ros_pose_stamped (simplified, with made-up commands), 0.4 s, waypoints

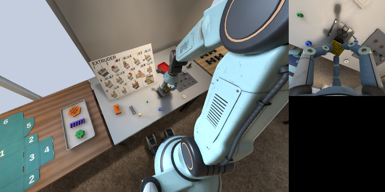R 354 -77 885, 1 1 -100, 22 -98 -1, 32, tips 0 -20 145, 23 11 146, -23 11 146. Base. Head -17 61. Camera 38 190 1450, 46 -14 -88, -30 -95 0
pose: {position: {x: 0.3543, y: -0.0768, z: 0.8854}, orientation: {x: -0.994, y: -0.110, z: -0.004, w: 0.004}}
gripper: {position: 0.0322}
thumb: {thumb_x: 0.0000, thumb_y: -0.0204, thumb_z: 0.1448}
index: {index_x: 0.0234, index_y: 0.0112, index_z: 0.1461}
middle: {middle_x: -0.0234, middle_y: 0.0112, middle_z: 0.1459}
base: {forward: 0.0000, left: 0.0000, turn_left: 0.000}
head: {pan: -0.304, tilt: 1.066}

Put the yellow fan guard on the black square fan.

pose: {position: {x: 0.3553, y: -0.0771, z: 0.8817}, orientation: {x: -0.993, y: -0.117, z: 0.000, w: -0.001}}
gripper: {position: 0.0172}
thumb: {thumb_x: 0.0000, thumb_y: -0.0183, thumb_z: 0.1441}
index: {index_x: 0.0144, index_y: 0.0085, index_z: 0.1432}
middle: {middle_x: -0.0146, middle_y: 0.0087, middle_z: 0.1432}
